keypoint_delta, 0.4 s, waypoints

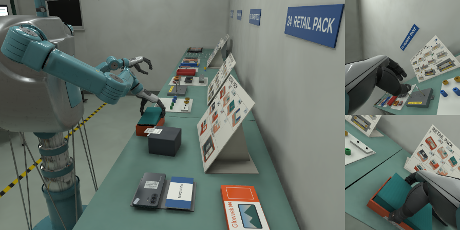R -103 472 1218, 3 99 12, 98 0 -17, 89, tips 13 -3 123, 21 102 122, 4 99 125. L -150 331 1591, 63 69 35, -61 72 -34, 22, tips 15 -28 124, 21 -66 125, 4 -66 125. Base. Camera 537, 0 37 93, 100 1 0

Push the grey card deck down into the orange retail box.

R500500500493500501507500499t502494501i500502502m500503500 L500500500497503499503497502t500500500i500500500m500500500
